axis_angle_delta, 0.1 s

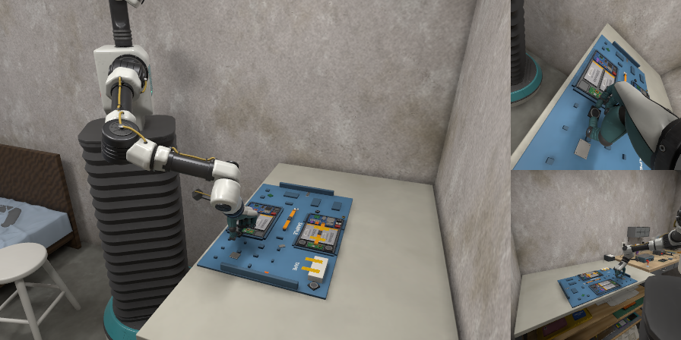R 324 -518 41, 0 0 -100, 58 82 0, 11, tips 18 28 107, 18 63 108, 7 45 63, -10 43 56, -22 42 51. Base. Camera 183 -1450 682, 19 90 -40, 98 -20 0

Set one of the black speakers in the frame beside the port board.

position: 0.0 0.0 0.0; gripper: 0.0; thumb: 0.0 1.2 -0.6; index: 0.2 -1.1 -0.6; middle: 0.0 0.0 0.0; ring: 0.0 0.0 0.0; little: 0.0 0.0 0.0
base: -1.3 -1.2 1.6
